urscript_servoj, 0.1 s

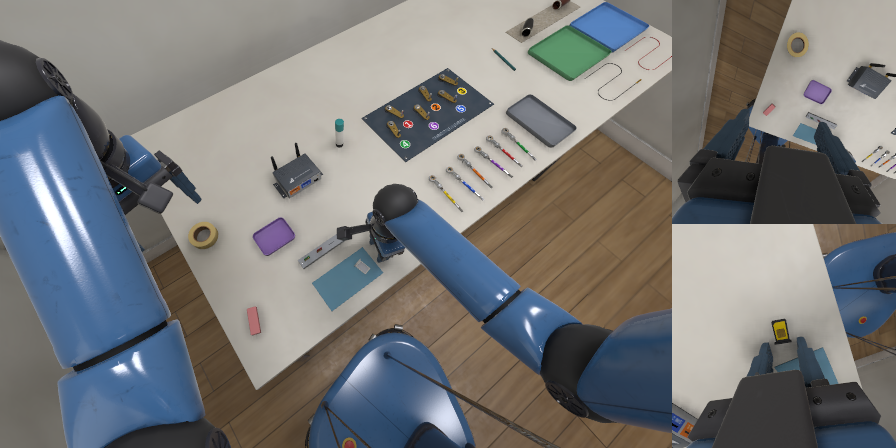R joints 14 -10 92 0 -82 107, 357 -284 815, 1 -1 -100, -86 51 -1, 36. L joints -24 40 75 0 -114 24, 594 -17 1100, 0 0 -100, 0 -100 0, 94. Torso joints 818. Base. Camera 274 -39 1491, 28 -31 -91, -77 -64 -1
servoj([0.2374, -0.1754, 1.6101, -0.0049, -1.4266, 1.8718]) # right
rq_move(156) # right
servoj([-0.4258, 0.6925, 1.3040, -0.0001, -1.9966, 0.4257]) # left
rq_move(0) # left
set_torso([0.818])
set_base([0.000, 0.000, 0.0000])

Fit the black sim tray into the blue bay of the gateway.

servoj([0.2376, -0.1738, 1.6045, -0.0048, -1.4228, 1.8721]) # right
rq_move(178) # right
